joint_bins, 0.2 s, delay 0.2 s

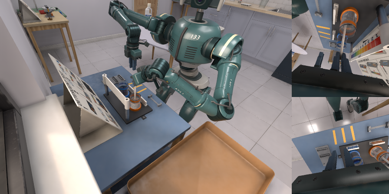R joints 114 51 -107 130 -77 83 -99, 336 -174 146, 0 0 -100, 9 100 0, 22. L joints 63 27 -50 101 92 -80 -30, 445 -15 178, -6 -71 -70, 100 -8 0, 7. Torso joints 382. Base. Camera 818 429 599, -53 -52 -67, -74 67 7

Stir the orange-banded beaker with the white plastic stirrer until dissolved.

128 128 128 128 128 128 128 52 134 119 127 105 128 125 116 0 128 128 128 128
